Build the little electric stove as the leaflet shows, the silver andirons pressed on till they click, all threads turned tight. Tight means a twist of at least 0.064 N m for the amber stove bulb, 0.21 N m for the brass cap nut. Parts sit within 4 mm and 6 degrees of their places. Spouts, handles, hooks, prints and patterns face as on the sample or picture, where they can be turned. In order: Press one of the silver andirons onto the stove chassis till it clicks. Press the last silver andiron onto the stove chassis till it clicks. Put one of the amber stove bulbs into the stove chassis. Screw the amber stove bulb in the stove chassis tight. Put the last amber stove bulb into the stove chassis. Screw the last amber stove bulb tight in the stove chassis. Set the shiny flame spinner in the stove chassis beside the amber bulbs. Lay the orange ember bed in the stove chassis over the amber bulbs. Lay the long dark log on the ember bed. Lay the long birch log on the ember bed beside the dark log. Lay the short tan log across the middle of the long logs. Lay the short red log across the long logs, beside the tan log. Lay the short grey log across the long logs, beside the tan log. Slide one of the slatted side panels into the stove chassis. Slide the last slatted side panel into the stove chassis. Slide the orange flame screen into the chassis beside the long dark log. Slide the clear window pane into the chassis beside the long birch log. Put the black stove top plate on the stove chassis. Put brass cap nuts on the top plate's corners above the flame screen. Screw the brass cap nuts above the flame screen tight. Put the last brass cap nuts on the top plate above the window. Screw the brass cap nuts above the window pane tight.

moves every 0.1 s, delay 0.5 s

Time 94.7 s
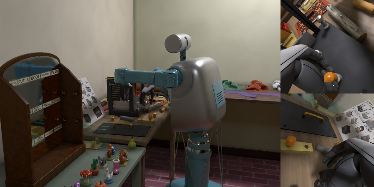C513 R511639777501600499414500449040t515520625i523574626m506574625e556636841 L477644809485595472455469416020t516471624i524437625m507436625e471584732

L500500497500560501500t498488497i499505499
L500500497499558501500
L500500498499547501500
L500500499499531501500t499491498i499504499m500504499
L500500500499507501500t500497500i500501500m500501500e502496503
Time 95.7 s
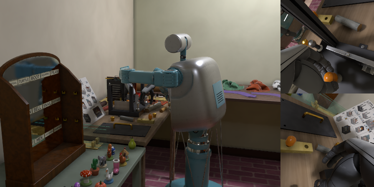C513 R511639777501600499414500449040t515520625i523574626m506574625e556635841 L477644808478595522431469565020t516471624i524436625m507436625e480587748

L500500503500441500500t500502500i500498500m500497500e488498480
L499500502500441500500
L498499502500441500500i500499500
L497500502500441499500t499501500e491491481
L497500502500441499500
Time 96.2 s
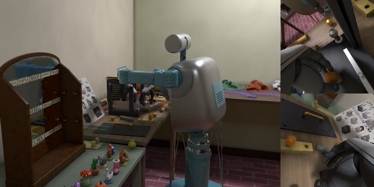C513 R511639777501600499414500449040t515520625i523574626m506574625e556636841 L477644809468595499405468498026t516474624i524433625m507433625e477587744

L497500501500441500500
L497500500500441500500
L497500500501441500500e499483496
L497500499501441500500
L498500498500441500500
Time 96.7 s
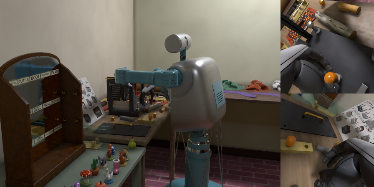C513 R511639777501600499414500449040t515520625i523574626m506574625e556636841 L477644809485595472455468417030t516476624i524431625m507431625e472585734

L498500498500441499500e505490510
L498500498501440500500
L499500497500440500500
L499499497500443500500t500497500i500502500m500503500e508499517
L500500498500454500500t500495500i500504500m500505500
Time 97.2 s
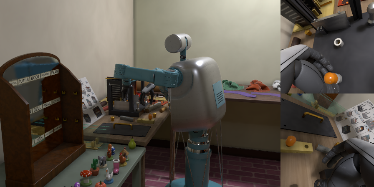C513 R511639777501600499414500449040t515520625i523574626m506574625e556636841 L477644809517595473550469419030t515476624i524431625m507431625e471577730

L500500499500467501500t500495500i500504500
L500500500500483500500t500495500i500504500m500505500
L500500500500494500500t500501500i500504500m499500500
Lt500501500i500504501
Lt500497499i499500500m500502499
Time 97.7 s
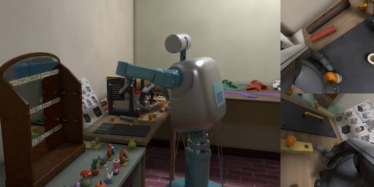C513 R511639777501600499414500449040t515520625i523574626m506574625e556636841 L476644808532595501595468501028t516475624i524432625m507432625e474574736

Lt501491498i499501499m500504499
L501500501500506500500m500504499
L500500501500516500500t501492498i500503499m500504499e498496495
L500500502500530500500t501491498i500504499m500505498
L500500503500545500500i499505499
L501500503500555499500m500505498e492502484
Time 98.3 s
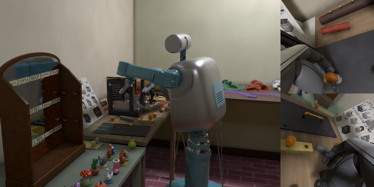C513 R511639777501600499414500449040t515520625i523574626m506574625e556636841 L476644808530595508592469522023t515473625i524436626m506435625e475575739

L501500503500559499500t500491498i499504499
L502500503500559500500t500490498
L503500502500559500500t500489497i499505498m500506498e495509490
L503500502500559500500t501487496
L503500501500559500500m500507498
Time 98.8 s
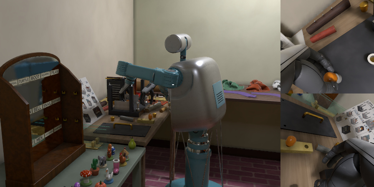C513 R511639777501600499414500449040t515520625i523574626m506574625e556636841 L476644808531595495594469484020t515471624i524436625m506436625e474574736

L503500501500559500500
L503500500500559500500m500506498e503513508
L503500499500560500500
L503500499500560500500
L503500498499559500500e509508521
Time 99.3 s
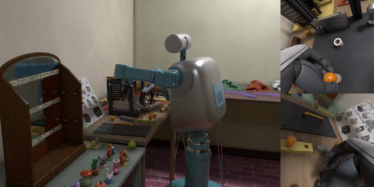C513 R511639777501600499414500449040t515520625i523574626m506574625e556635841 L477644809511595470533468411020t515471624i523437625m506436625e471578730

L502500498499559500500t498487497
L501500498499560500500
L501500497499560500500e514500522
L501500497499559501500
L500500497499559501500
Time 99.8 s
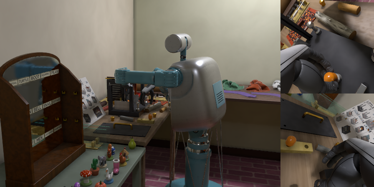C513 R511639777501600499414500449040t515520625i523574626m506574625e556635841 L477644809480595477439469428019t517471624i523437625m506437625e472586734

L499500497499553501500e509496513
L499500498499541500500t494488496i500506499
L499499499499526501500
hold
Lt492488496
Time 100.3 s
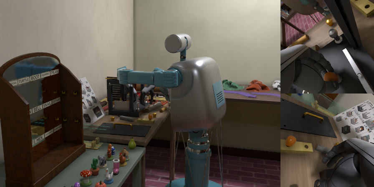C513 R511638777501600499414500449040t515520625i523574626m506574625e556635841 L477644808469595506407469517019t517471624i523436625m506437625e478587744

L500500499
hold
L500500499500501500500t493491498i499505499m500503499
Lt498497500i500501500m500501500
L500500500t501500500i500499500m500499500
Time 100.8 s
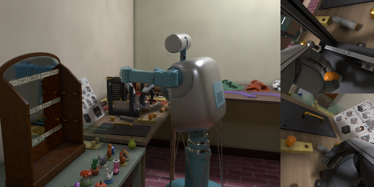C513 R511639777501600499414500449040t515520625i523574626m506574625e556636841 L477644808478595523434469568019t519470624i524435625m506437625e480586748

Lt501501499i500498500m500498500
Lt500501499i500497500m500498500
L500500500t499502500i500497500m500497500
Lt499504500i500496500m500495500
Lt497504500m500495500
hold
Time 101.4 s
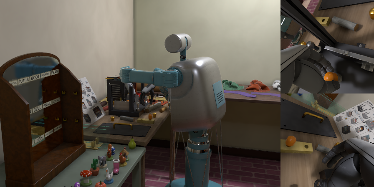C513 R511639777501600499414500449040t515520625i523574626m506574625e556635841 L477644808478595523434469568021t519472625i524435625m506437625e480586748

Lt497501500m501499500
L500498500t498502500i500498500m501497500
L500491500t499503500i500497500
L500482500500499500500
L499469499500496500500t500507500i500493500m500493500
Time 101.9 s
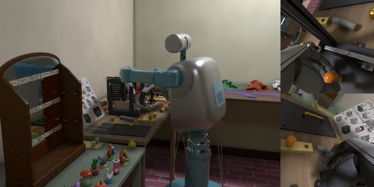C513 R511639777501600499414500449040t515520625i523574626m506574625e556635841 L477644808478595523434469569031t518476624i524430625m506431625e480586748

L498459498499492499500t500508500i500492500m500492500e500478499
L496460498499484497500e500479498
R500499499500499500500 L494468497499476496500e498485497
R499496496501497500500e493494500 L492479495498473495500e496493494
R498492490502493498500e485486499 L492486495498472495500e495497492
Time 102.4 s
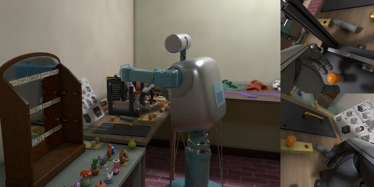C513 R511639777501600499414500449040t515520625i523574626m506574625e556635841 L477639808478595522434469568037t515479624i524427625m507427625e480584748

R496493479503487496500e475476498 L493492495499472495500e494500490
R496498471505481494500e469469495 L493495495499473495500e492501487
R498504467506477493500e469466493 L491495493499473495500
R503508467507476493500e473471486 L490492490498473496500
R507508467508476494500e475472482 L489487484499473496500
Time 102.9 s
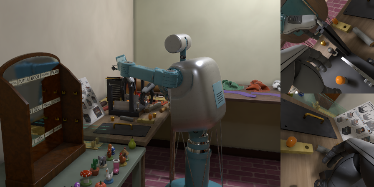C513 R511638776501600500416501447040t515520625i523574626m506574625e555635841 L474622806478597512412475540052t515486624i524420625m507420625e479576746

R510506467508475495500e474469479 L487482478499474496500
R509503466508476496500e475464476 L485476471501476496500
R508503469508479496500e478464473 L486474468502477496500
R505507478505486497500e486473482 L488475470503476496500
R502512490502493499500e494485495 L490480476502474496500
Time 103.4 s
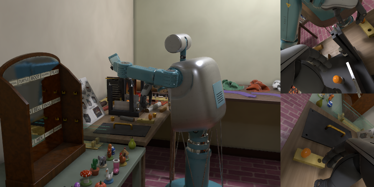C513 R511638761510599513441517421040t515520625i523574626m506574625e540620837 L470619801483598499402483494052t515486624i524420625m507420625e475576739

R500510498e499494501 L491483481502472496500
Re500498502 L493484483503472496500
L493487483503473496500
L493491485503475496500
L494497489502481497500
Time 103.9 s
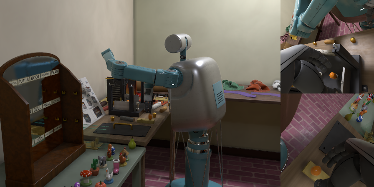C513 R515641747509595530473531409040t515520625i523574626m506574625e529603825 L464607787491600496413490451052t515486624i524420625m507420625e468572717

L497503492501488498500
hold
hold
L500500500500500500500
hold
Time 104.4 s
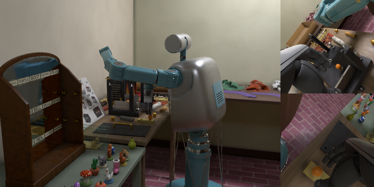C513 R515643747508595530473531409040t515520625i523574626m506574625e528602825 L460600778499600499445498416052t515486624i524420625m507420625e467571698

hold
hold
hold
L499501500
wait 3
R500505499
R500511499t500504500i500496500m500497500e500499501
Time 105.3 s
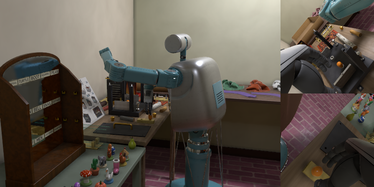C513 R515643747508595529473531409040t515520625i523574626m506574625e528602825 L460601777500600499452500412052t515486624i524420625m507420625e467572693

R500515499t501505499i500497499m500498499e500501501
R500516500t501509499i500495499m500496499e501504501
R500515500500500499500t500501500i500498500m500499500
R500512500t500503500i500497500m500498500
R500508500t499497500i500501500m500500501
hold
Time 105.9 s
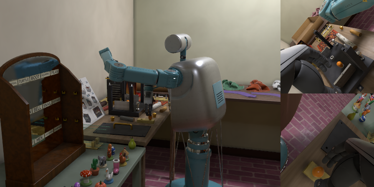C513 R515646747508595530473531409036t515521625i523573626m506573625e529602825 L460601777500600499452500412052t515486624i524420625m507420625e467572693

hold
Rt500502500i500497500m500497500
Rt500504500i500496500m500494500
Ri500496500
Rt500504500i500495500m500494500
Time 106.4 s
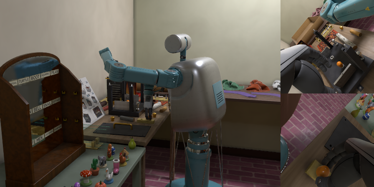C513 R515652747509595530474531409030t515525624i523570625m506571625e529604825 L460601777500600499452500413052t515486624i524420625m507420625e467572693

Rm500494499
Rt500499500i500495500m500494499
Rt500502499i500499499m500499499
Rt501508498i500499499m500499499
Rt501513497i500498499m500497498
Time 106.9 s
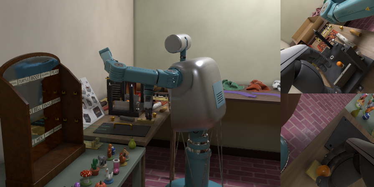C513 R515652747509595530474531409024t515527624i523567625m506565626e529605825 L460601777500600499452500413052t515486624i524420625m507420625e467572693

Rt501511498i499496499
Rt500508498i499495499m500495498
Rm499494498
Ri499494499
hold
